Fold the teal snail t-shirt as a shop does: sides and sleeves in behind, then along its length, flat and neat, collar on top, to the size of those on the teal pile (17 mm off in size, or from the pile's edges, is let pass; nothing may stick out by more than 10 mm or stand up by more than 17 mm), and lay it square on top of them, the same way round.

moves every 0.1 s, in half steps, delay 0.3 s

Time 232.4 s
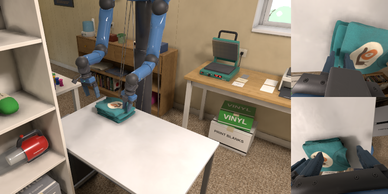C528 R417672575521598495421520558093e420619656 L472689561482597514422478558028e514627626

hold
hold
hold
L500502502498500498500
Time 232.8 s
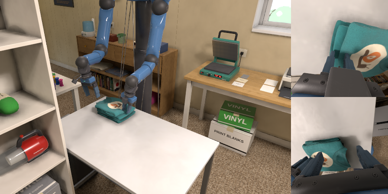C528 R417672575521598495421520558093e420619656 L472692561482597514422478558028e514627626

hold
L500504500497500496500
L500504500497500496500
hold
hold
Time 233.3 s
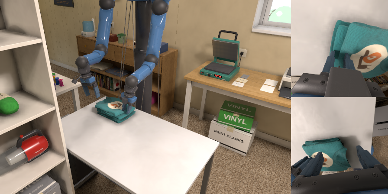C528 R417672575521598495421520558093e420619656 L472692562483598513421479558028e514627627

L498502500500500500495
L496502503502500502491
L494500503505500505500
L496500503505500507491
L496500503505500507500
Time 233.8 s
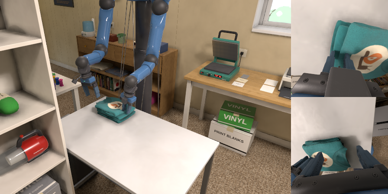C528 R417672575521598495421520558093e420619656 L471693561484598511421481558028e514627627

L496500503505500507495
L496500503505500507500
L496500503503500507497
L497500505503500506500
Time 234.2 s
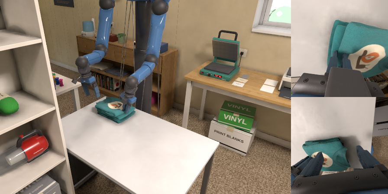C528 R417672575521598495421520558093e420619656 L470693562480597515422475558015e514627626

L497500505503500504500
hold
L498500500500500502500
L498500500500500502495
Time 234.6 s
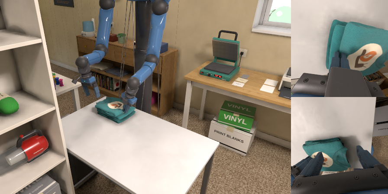C528 R417672575521598495421520558093e420619656 L470693563475595518424469557007e514627625

hold
hold
hold
hold
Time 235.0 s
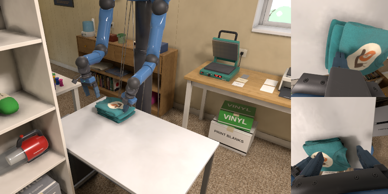C528 R417672575521598495421520558093e420619656 L469692563474595519424467556000e514627625

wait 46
L500500500500500498500
L500498500497500496500
L500498500497500496500
L500498502497500496500
hold
hold
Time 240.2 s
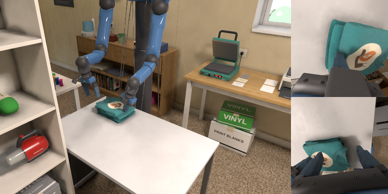C528 R417672575521598495421520558093e420619656 L469692563475595518424469557000e514627625

hold
L500490500500500498500
L500480500497500496512
L500474500495500495500
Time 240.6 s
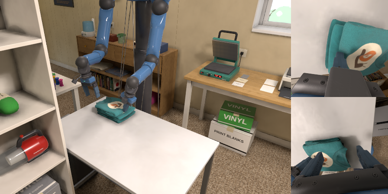C528 R417672575521598495421520558093e420619656 L470692563476596517423471557000e514627626

L500476502495500493530
L502484500495500493500
L504492497495500493534
L504500497497500494500
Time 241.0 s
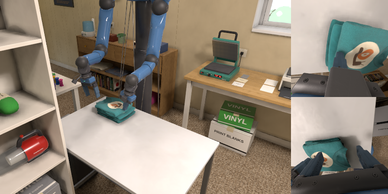C528 R417672575521598495421520558093e420619656 L470688563479597515423474558000e514627627

L502506500497500496500
L500510500497500496500
L500512502497500496500
L500514500497500496500
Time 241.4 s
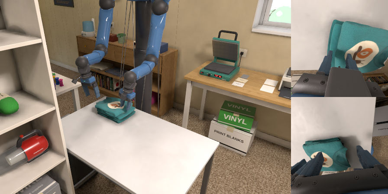C528 R417672575521598495421520558093e420619656 L470686563484598512421480558040e514628628

L500518500497500496500
L500516500
L500514502
L500510500
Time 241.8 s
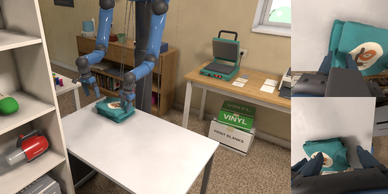C528 R417672575521598495421520558093e420619656 L470689563487599510421483559040e513628629

L500506500
hold
hold
L498500502502500502496
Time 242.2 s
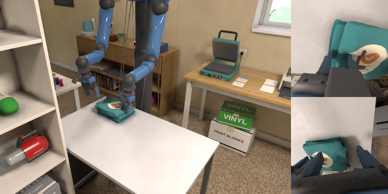C528 R417672575521598495421520558093e420619656 L470693563487599509421484559040e513628629

L496502503505500505492
L496502503505500507500
L496500503503500506488
L496500503503500506500
L496500503505500507496
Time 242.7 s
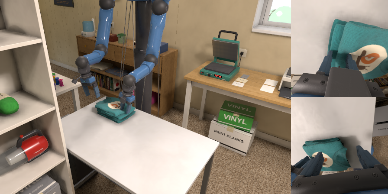C528 R417672575521598495421520558093e420619656 L470693563485598511421482558040e513628628

L495500505506500509500
L495502505505500507496
L497502505505500507500
L496502503505500505497
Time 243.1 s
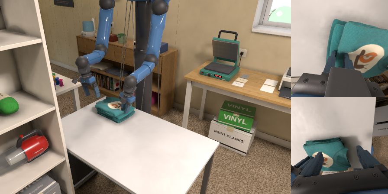C528 R417672575521598495421520558093e420619656 L469693563481597514422476558024e514627627

L496502503503500504490
hold
L500500500500500500509
hold
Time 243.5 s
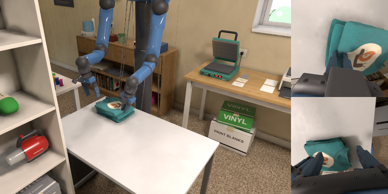C528 R417672575521598495421520558093e420619656 L468693564476595518423470557018e514627627

hold
hold
hold
hold
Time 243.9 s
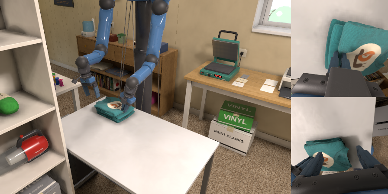C528 R417672575521598495421520558093e420619656 L468693564475595518424469557017e514627626

L500502500495500493500
L500502500489500486496
L502502500
L502500500500500500492
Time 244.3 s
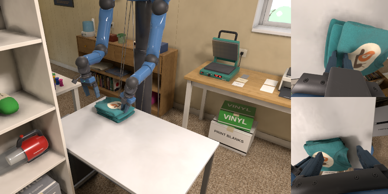C528 R417672575521598495421520558093e420619656 L468693564476595518423470557020e514627626

L504502497
L506502497503500504497
L506500497503500504500
L504500497503500504495
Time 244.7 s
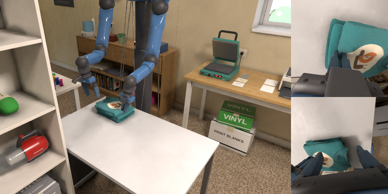C528 R417672575521598495421520558093e420619656 L468693564480597514422476558012e513628628

L504500497502500502495
hold
hold
L502502498
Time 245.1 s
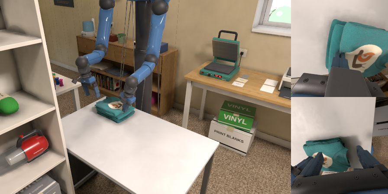C528 R417672575521598495421520558093e420619656 L469692564478596516423472557004e514627627

L502500500500500500490
L502498500
hold
hold
hold
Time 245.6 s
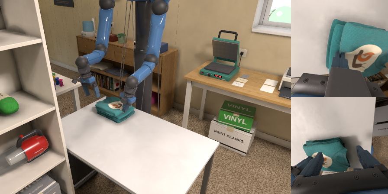C528 R417672575521598495421520558093e420619656 L469692563478596517423472557003e514627626

hold
L500496500497500496500
L502492500495500493500
L502490500493500493500
L500490500493500493500
L502490498494500491500
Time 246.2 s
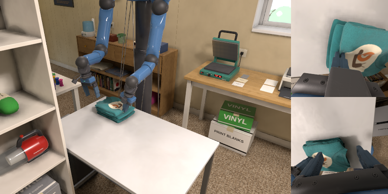C528 R417672575521598495421520558093e420619656 L469692563479596516422474557003e514627627

L504490497494500491500
L504490497494500491500
L506492497494500491500
L507492495495500493500
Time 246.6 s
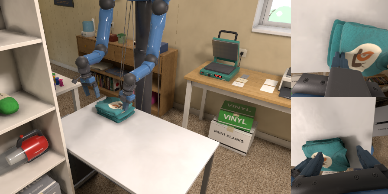C528 R417672575521598495421520558093e420619656 L470690563485598511421481558003e513628628

L507494497495500493500
L507496497495500495500
L507496497497500496500
hold
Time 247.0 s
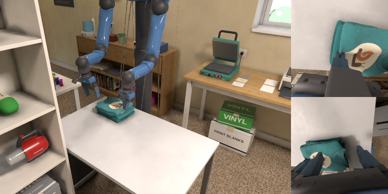C528 R417672575521598495421520558093e420619656 L471688562491599507420489559003e513628629

L502498498500500498500
hold
hold
hold
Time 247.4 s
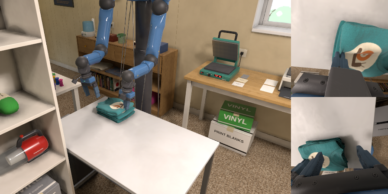C528 R417672575521598495421520558093e420619656 L472687561494600505420492559003e513628630

R507504505498500498460
R514510512496500499460 L502500500
R521514514496500499460
R523516516495502497500 L502500500500500502500
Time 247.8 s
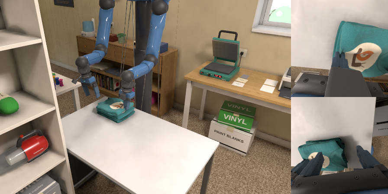C528 R417672575522597494421521558093e420619656 L472687561495600505420493559003e513628629

R526516518493502497460 L504500499
R528518519493500497460
R530520519493500497473 L504498497
R528520519493502497500 L504498497500500502500
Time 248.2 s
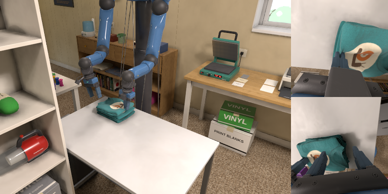C528 R422675578523597491422524558065e422622661 L473687561494600505420492559003e513628629

R528520521493502497500
R528518519493500497500 L502500500
R526516518493500497500 L504500499502500502500
R523516516495502497500
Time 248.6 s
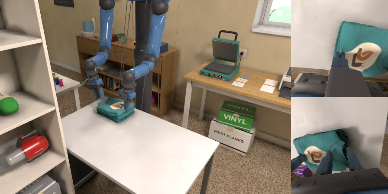C528 R428680582525596485423529557033e425626669 L473687561493600505420491559003e513628629

R521514514495502497500 L502500498
R519512513495500497500
hold
hold
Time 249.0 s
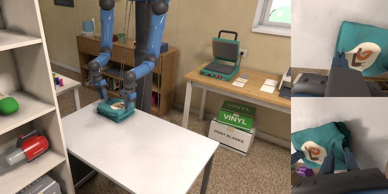C528 R434683586527594481424533557030e427628676 L474687560492599506420490559003e513628629

hold
R500504500503500504500
R500510500505500507500
R498514500506500509500
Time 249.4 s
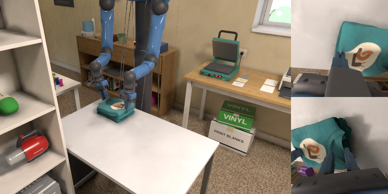C528 R436684587528594480425534556030e427629679 L474687560492599506420490559003e513628629

R498516500506500511500
R498514500508500511500
R498514500508500511500
R498514500506500509500
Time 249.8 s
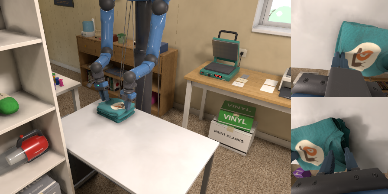C528 R435687587523596483423528557030e428629677 L474687560492599506420490559003e513628629

R500512500505500507494
R502506498
R504500497500500498489
R504498497497500496500
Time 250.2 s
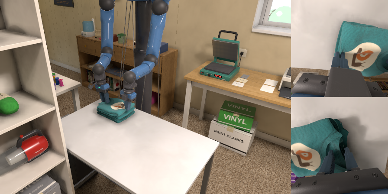C528 R435690587515598488421519558030e429628674 L474687560492599506420490559003e513628629

R506498497497500496490
R506498497497500496500
R504498497497500496494
R504498497495500495500
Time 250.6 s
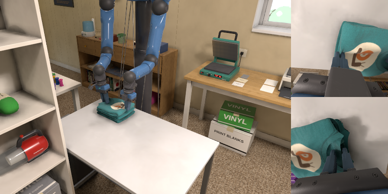C528 R436691586516598488421520558015e429628673 L474687560492599506420490559003e513628629

R506498497495500493495
R506498497495500493491
R504498497495500493500
R502498500495500493500
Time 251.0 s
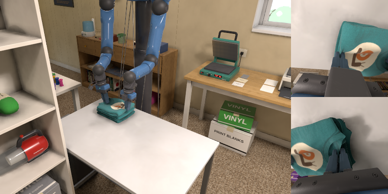C528 R437690586520597485422524558003e429628674 L474687560492599506420490559003e513628629

R502498500495500493500
R502498500495500493500
R500496500495500493500
hold
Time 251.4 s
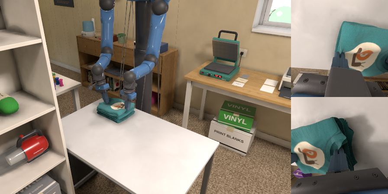C528 R437690585525595481424531557002e428628675 L474687560492599506420490559003e513628629

hold
hold
L500502500505500507500
L502504500509500515500
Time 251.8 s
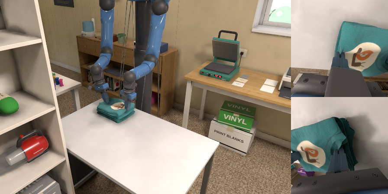C528 R437689585528593479425535556002e428629677 L474687560492599506420490559003e513628629

L502506500512500518500
L500506500514500520500
L500506500516500521500
L502506500519500523500
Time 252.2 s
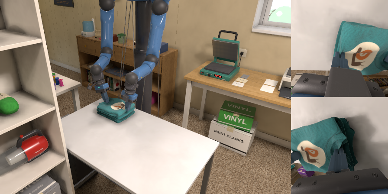C528 R437690585528594479425535556002e428629677 L474688560485598511421481558003e514628628

L500506500519500525500
L500506500517500525500
L500506500514500522500
L500504500514500518519
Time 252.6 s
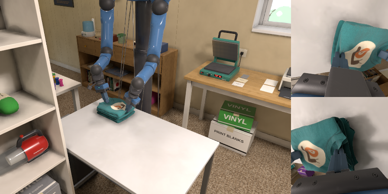C528 R437689585528594479425535556002e428629677 L474690560469592523426461555003e516626623

L502500500
L504498499
L506496497500500500500
L505496495
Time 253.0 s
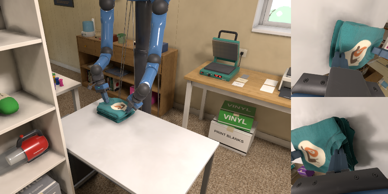C528 R437689585528594479425535556002e428629677 L474691560455583533433444550003e517624617

L504496497
L504496497500500500508
L507490495500500498500
L511482492497500496500
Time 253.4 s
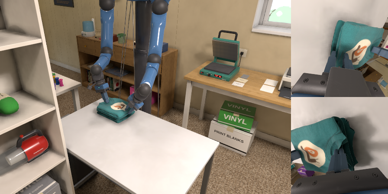C528 R437689585528594479425535556002e428629677 L475690559455583533433444549022e518623616

L513476492495500495500
L513474495494500491500
L511472502492500489500
L508470509490500488500
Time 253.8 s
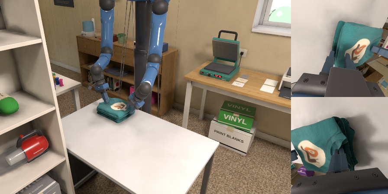C528 R437690585528594479425535556002e428629677 L477687558457584532432446550030e518623616

L509468515489500484500
L512470518488500482500
L512476520486500482500
L510480522486500482500
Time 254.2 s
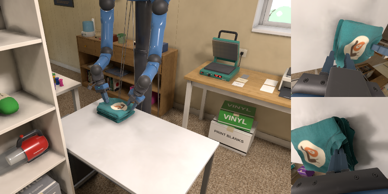C528 R437690585528594479425535556002e428629677 L479681558464590526428456554030e518625620

L505486526489500484500
L499488529491500485500
L497490527492500487500
L498494523494502489500
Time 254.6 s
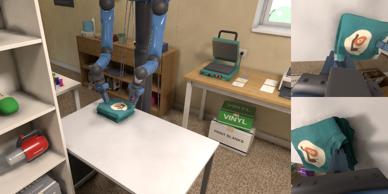C528 R437689585528594479425535556002e428629677 L482676563477596516423472557030e518628628

L499498514497500494500
hold
L500500502500500500500
hold
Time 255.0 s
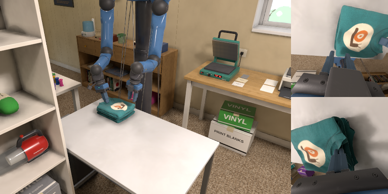C528 R437689585528594479425535556002e428629677 L481674569486598510421483559030e518630635

R500500500500500498500 L500500500
R498498502497500494500
R497494505495500493500
R497494505492500491500
